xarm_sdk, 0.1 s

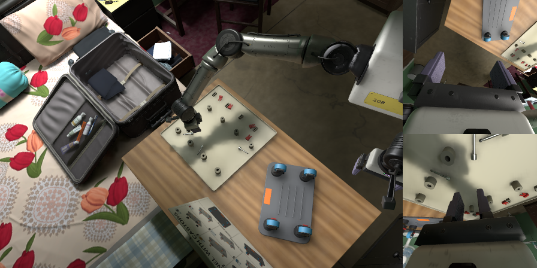R 317 -700 113, -9 12 -99, -81 -59 0, 30. L 368 -18 465, 0 0 -100, 0 -100 0, 94. Base. Camera 753 -222 1299, -31 -33 -89, -48 87 -15
right.set_servo_cartesian([317.4, -700.3, 112.7, -179.9, 8.8, -53.8])
right.set_gripper_position(268)
left.set_servo_cartesian([368.5, -17.9, 465.4, 180.0, 0.0, 0.0])
left.set_gripper_position(850)
base.move(0.0, 0.0, 0.0)

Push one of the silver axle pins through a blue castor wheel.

right.set_servo_cartesian([316.7, -722.2, 73.5, -180.1, 6.3, -58.4])
left.set_servo_cartesian([368.6, -17.6, 465.4, 180.0, 0.0, 0.0])
base.move(0.0, 0.1, 0.0)
